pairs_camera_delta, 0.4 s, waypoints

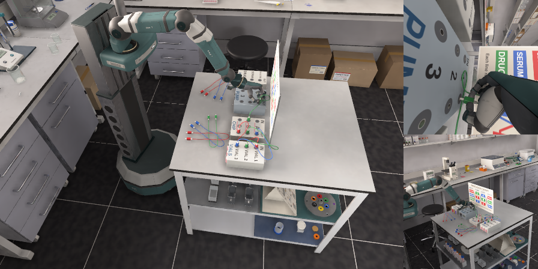R 326 -180 1553, 45 89 11, 86 -46 20, 1, tips 15 34 106, 20 56 108, 6 44 63. Base. Camera 1173, -5 -65 -76

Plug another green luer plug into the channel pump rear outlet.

position x=-6 y=+1 z=+6 rotation rx=-4.7 ry=+0.5 rz=-3.2 grip=-1 thumb thumb_x=+2 thumb_y=+15 thumb_z=-10 index index_x=+2 index_y=-16 index_z=-11 middle middle_x=+0 middle_y=+0 middle_z=+0 | base forward=+0 left=+0 turn_left=+0.0
